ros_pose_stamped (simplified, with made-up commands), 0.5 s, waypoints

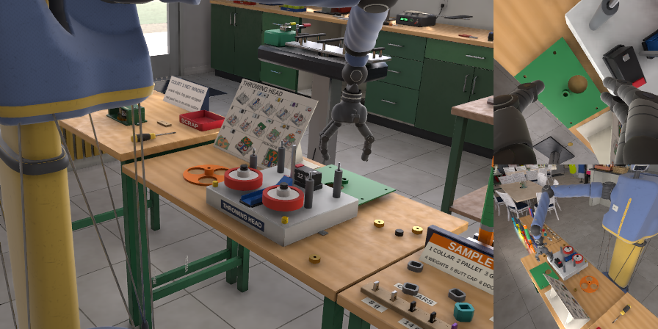R 769 -299 916, -3 1 -100, -83 56 4, 105, tips 0 -69 177, 15 58 178, -15 59 178. Base. Camera -515 -1519 1548, 55 75 -36, 81 -58 3
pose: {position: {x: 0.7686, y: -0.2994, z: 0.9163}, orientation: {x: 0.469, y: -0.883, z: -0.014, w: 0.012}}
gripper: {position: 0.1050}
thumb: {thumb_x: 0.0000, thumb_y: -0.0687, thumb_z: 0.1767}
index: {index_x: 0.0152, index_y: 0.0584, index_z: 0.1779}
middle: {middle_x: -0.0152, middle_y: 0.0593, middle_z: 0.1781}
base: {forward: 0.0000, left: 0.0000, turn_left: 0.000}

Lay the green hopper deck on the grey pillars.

pose: {position: {x: 0.8305, y: -0.2484, z: 0.8558}, orientation: {x: 0.469, y: -0.883, z: -0.002, w: 0.000}}
gripper: {position: 0.0686}
thumb: {thumb_x: 0.0000, thumb_y: -0.0509, thumb_z: 0.1767}
index: {index_x: 0.0152, index_y: 0.0391, index_z: 0.1673}
middle: {middle_x: -0.0152, middle_y: 0.0391, middle_z: 0.1676}
base: {forward: 0.0000, left: 0.0000, turn_left: 0.001}
